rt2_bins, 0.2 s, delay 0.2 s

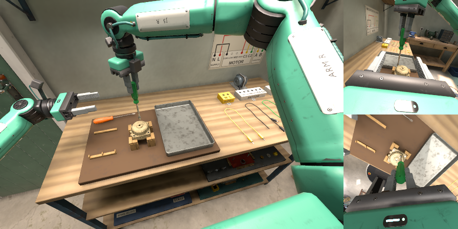R 613 2 295, 0 0 -100, 66 -75 0, 21. L 619 152 258, 0 -100 2, -100 0 0, 75. Base. Camera 137 -20 582, 71 -19 -68, -26 -97 0

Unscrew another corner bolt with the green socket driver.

0 128 123 128 129 128 37 255 128 128 128 128 128 128 80 128 128 128
